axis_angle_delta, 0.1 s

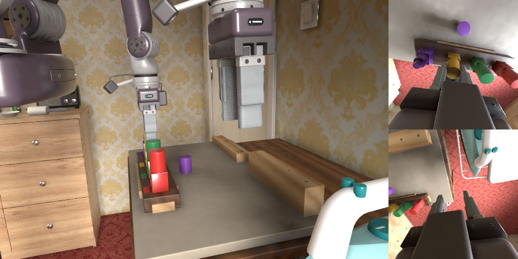R 407 -324 229, 3 -1 -100, 0 -100 1, 48. L 318 37 124, 0 0 -100, -1 -100 0, 32. Base. Camera 262 -658 291, 23 95 -22, 97 -25 -4

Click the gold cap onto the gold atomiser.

right position: 0.0 0.0 0.0
left position: 0.0 0.1 -0.2; rotation: -0.39 -0.92 0.00 0.4; gripper: 4.8
base: 0.0 0.0 0.0
